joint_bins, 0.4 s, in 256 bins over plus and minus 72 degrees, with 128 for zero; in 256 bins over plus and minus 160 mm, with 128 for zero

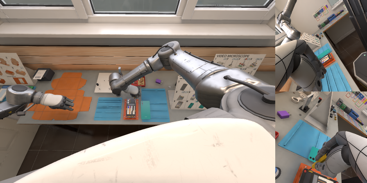R joints 66 23 -99 95 81 -98 -153, 483 -113 123, -1 -2 -100, -44 -90 2, 4, tips 17 42 133, 25 61 135, 7 62 134, -11 36 73. L joints 42 73 -79 87 -35 63 60, 452 302 240, -9 -29 -95, 30 91 -30, 0, tips 23 -48 87, 19 -50 134, 6 -47 80, -11 -44 71. Torso joints 916. Base. Head -18 60. Camera 120 -18 835, 47 -16 -87, -31 -95 0

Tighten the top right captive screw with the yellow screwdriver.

129 126 128 124 130 126 127 0 128 128 128 128 128 128 128 128 128 128 128 128 128 128 128 128 128 128 128 0 128 128 128 128 128 128 128 128 128 128 128 128 128 128 128 128 128 128
